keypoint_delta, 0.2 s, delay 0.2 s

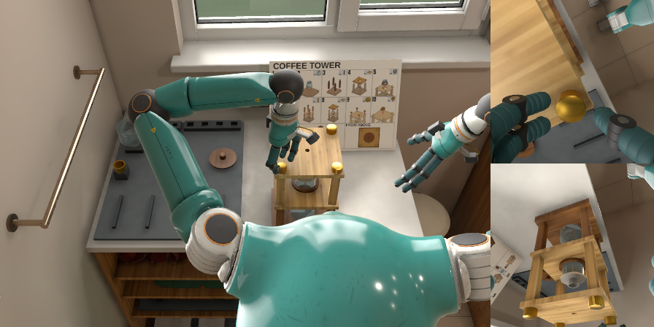R 354 839 764, -51 84 19, -35 0 -94, 126, tips 0 -75 146, 12 74 147, -12 74 147. L 57 852 787, -2 100 3, -53 1 -85, 35, tips 0 26 146, 12 -26 147, -12 -26 146. Base. Camera 1971, -3 74 68, 100 4 0

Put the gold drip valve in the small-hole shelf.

R500500500 L503482508507499486487501506t500501500i500500500m500500500 B500500500
